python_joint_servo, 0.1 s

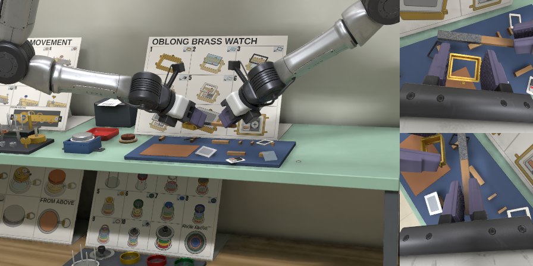R joints 41 41 -115 108 142 29 84, 282 -75 937, 37 68 -63, 88 -47 1, 11. L joints -1 28 -70 105 136 43 69, 281 18 936, 72 -42 -55, -50 -86 0, 45. Torso joints 613. Base. Camera -1285 -562 1331, 91 33 -25, 33 -94 -5
right.servo_j([0.721, 0.717, -2.006, 1.890, 2.485, 0.508, 1.464])
right.gripper.move(0.011)
left.servo_j([-0.013, 0.488, -1.218, 1.836, 2.375, 0.744, 1.201])
left.gripper.move(0.045)
torso.move(0.613)
base.move(0.000, 0.000, 0.000)

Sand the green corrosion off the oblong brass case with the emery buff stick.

right.servo_j([0.598, 0.759, -1.924, 1.897, 2.296, 0.489, 1.530])
right.gripper.move(0.000)
left.servo_j([0.009, 0.490, -1.234, 1.852, 2.459, 0.786, 1.144])
left.gripper.move(0.035)
